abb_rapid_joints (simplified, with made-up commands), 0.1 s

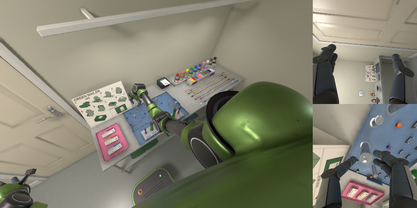R joints 4 34 60 27 -64 136, 726 -218 117, 0 0 -100, -82 -58 0, 39, tips 0 -29 146, 12 27 147, -12 27 147. L joints 35 -12 143 1 -80 0, 467 483 388, 83 56 0, 0 0 -100, 126, tips 0 75 145, 12 -74 147, -12 -74 147. Torso joints 750. Base. Head -33 52. Camera 97 -41 899, 52 -34 -78, -55 -84 0
T_ROB_R: MoveAbsJ [3.7,34.3,60.1,26.7,-63.8,135.7], v10, fine, tool0;
T_ROB_R: g_MoveTo 38.8;
T_ROB_R: Set_thumb [0.0,-28.5,145.5];
T_ROB_R: Set_index [11.5,27.4,146.9];
T_ROB_R: Set_middle [-11.5,27.4,146.9];
T_ROB_L: MoveAbsJ [34.6,-12.5,142.7,0.5,-80.2,-0.4], v10, fine, tool0;
T_ROB_L: g_MoveTo 126.1;
T_ROB_L: Set_thumb [0.0,75.2,145.4];
T_ROB_L: Set_index [11.5,-74.1,146.5];
T_ROB_L: Set_middle [-11.5,-74.1,146.5];
Set_torso [749.6];
Set_base [0.0,0.0,0.0];
Set_head [-33.2,51.6];

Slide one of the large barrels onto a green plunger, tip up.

T_ROB_R: MoveAbsJ [3.7,34.3,58.2,27.2,-62.1,134.7], v80, fine, tool0;
T_ROB_R: Set_thumb [0.0,-28.9,145.6];
T_ROB_R: Set_index [11.5,27.5,146.8];
T_ROB_R: Set_middle [-11.5,28.2,146.8];
Set_base [0.1,-0.1,0.0];
